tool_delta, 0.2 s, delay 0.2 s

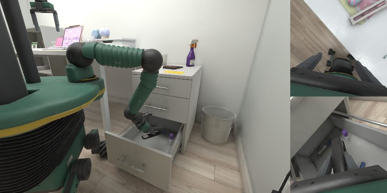R 46 519 749, 49 74 46, 42 26 -87, 38. L -626 -123 932, 0 100 0, 99 0 12, 110. Base. Camera 747, 0 34 94, 100 0 0

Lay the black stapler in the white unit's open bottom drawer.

R466494570501500500462 L500500500500500500500 B500500500
